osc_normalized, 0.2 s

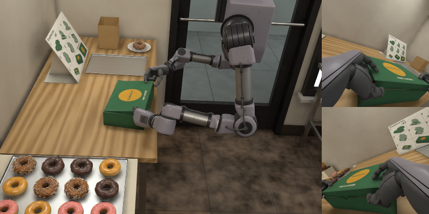R 398 -119 940, 15 88 -45, 99 -10 13, 23, tips 15 20 124, 23 72 124, 5 44 67, -12 41 59, -27 39 54. L 403 137 940, 11 -88 -45, -99 -5 -13, 25, tips 15 -19 124, 23 -75 126, 5 -43 70, -11 -40 63, -27 -38 57. Base. Camera 219 1504 1922, 6 -82 -57, -99 -11 5

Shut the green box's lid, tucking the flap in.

[-0.014, 0.000, -0.018, -0.016, 0.215, 0.000, 0.50, 0.000, 0.000, 0.000, 0.000, 0.010, 0.002, 0.000, 0.000, 0.000, 0.000, 0.000, 0.000, 0.000, 0.000, 0.000, -0.014, -0.002, -0.017, 0.022, 0.221, -0.002, 0.41, 0.000, 0.012, 0.000, 0.001, -0.006, -0.001, 0.000, 0.001, 0.015, 0.000, 0.000, 0.007, 0.000, 0.007, 0.009, 0.000, 0.000, 0.000]
